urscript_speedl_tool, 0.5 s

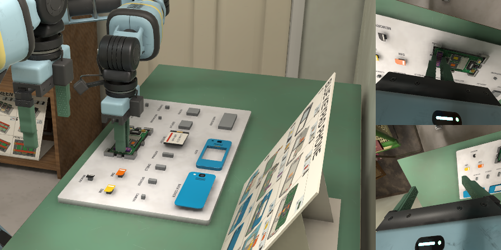R -223 449 920, 0 100 0, 25 0 97, 110. L -134 633 1203, -1 100 0, 25 0 97, 11. Base. Camera 1468, 1 44 90, 100 -1 0

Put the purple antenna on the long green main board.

speedl(in_tool([0.000, 0.000, 0.000, 0.00, 0.00, 0.00]), a=5) # right
rq_move(0) # right
speedl(in_tool([0.000, 0.000, 0.006, 0.00, 0.00, 0.00]), a=5) # left
rq_move(219) # left
set_base([0.000, 0.000, 0.000])
